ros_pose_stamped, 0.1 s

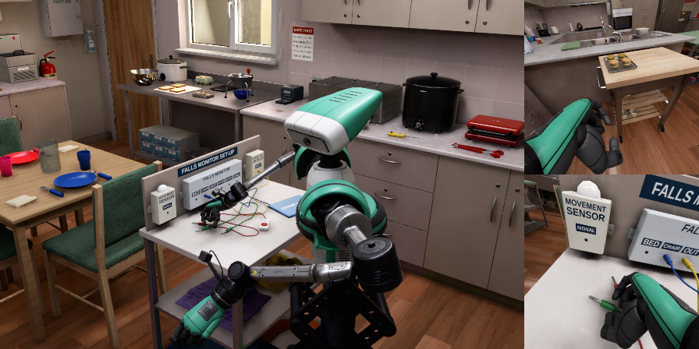R 481 -434 17, 31 28 -91, 66 -75 0, 13, tips 17 27 106, 17 67 108, 6 43 74, -10 40 66, -22 39 60. L 418 436 165, 44 -26 -86, -50 -86 0, 13, tips 17 -27 107, 17 -67 108, 7 -44 74, -10 -41 66, -21 -39 60. Base. Camera 193 1443 998, 3 -93 -37, -100 -3 1
right_pose: {position: {x: 0.4807, y: -0.4345, z: 0.0175}, orientation: {x: -0.914, y: -0.345, z: -0.198, w: 0.077}}
right_gripper: {position: 0.0128}
right_thumb: {thumb_x: 0.0168, thumb_y: 0.0272, thumb_z: 0.1062}
right_index: {index_x: 0.0174, index_y: 0.0666, index_z: 0.1077}
right_middle: {middle_x: 0.0061, middle_y: 0.0434, middle_z: 0.0744}
right_ring: {ring_x: -0.0101, ring_y: 0.0401, ring_z: 0.0659}
right_little: {little_x: -0.0216, little_y: 0.0390, little_z: 0.0599}
left_pose: {position: {x: 0.4181, y: 0.4359, z: 0.1650}, orientation: {x: 0.931, y: -0.251, z: 0.256, w: 0.069}}
left_gripper: {position: 0.0134}
left_thumb: {thumb_x: 0.0169, thumb_y: -0.0270, thumb_z: 0.1066}
left_index: {index_x: 0.0173, index_y: -0.0668, index_z: 0.1078}
left_middle: {middle_x: 0.0065, middle_y: -0.0440, middle_z: 0.0741}
left_ring: {ring_x: -0.0100, ring_y: -0.0406, ring_z: 0.0657}
left_little: {little_x: -0.0214, little_y: -0.0391, little_z: 0.0596}
base: {forward: 0.0000, left: 0.0000, turn_left: 0.000}

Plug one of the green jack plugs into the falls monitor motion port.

right_pose: {position: {x: 0.4809, y: -0.4347, z: 0.0170}, orientation: {x: -0.916, y: -0.341, z: -0.199, w: 0.076}}
right_gripper: {position: 0.0126}
right_index: {index_x: 0.0174, index_y: 0.0666, index_z: 0.1076}
right_middle: {middle_x: 0.0061, middle_y: 0.0435, middle_z: 0.0746}
right_ring: {ring_x: -0.0101, ring_y: 0.0402, ring_z: 0.0664}
right_little: {little_x: -0.0214, little_y: 0.0390, little_z: 0.0598}
left_pose: {position: {x: 0.4182, y: 0.4360, z: 0.1648}, orientation: {x: 0.931, y: -0.251, z: 0.255, w: 0.069}}
left_gripper: {position: 0.0129}
left_thumb: {thumb_x: 0.0169, thumb_y: -0.0271, thumb_z: 0.1066}
left_index: {index_x: 0.0179, index_y: -0.0665, index_z: 0.1077}
left_middle: {middle_x: 0.0065, middle_y: -0.0438, middle_z: 0.0737}
left_ring: {ring_x: -0.0101, ring_y: -0.0407, ring_z: 0.0654}
left_little: {little_x: -0.0212, little_y: -0.0392, little_z: 0.0597}
base: {forward: 0.0000, left: -0.0001, turn_left: 0.000}
